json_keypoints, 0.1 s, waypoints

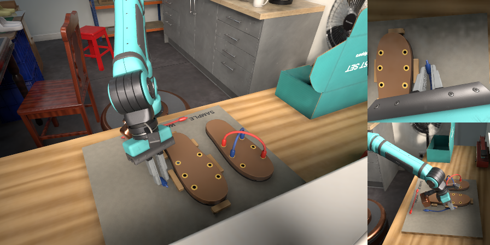R 874 -51 64, 37 16 -92, 40 -92 0, 12. Camera 1247 -95 533, -75 21 -62, 27 96 0
{"arm": {"points": [830.2, -70.5, 173.5, 867.9, -36.1, 63.7, 880.9, -65.9, 63.7]}}

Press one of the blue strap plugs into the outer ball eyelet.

{"arm": {"points": [842.1, -45.7, 245.8, 845.6, -31.2, 126.3, 856.9, -48.0, 126.3]}}
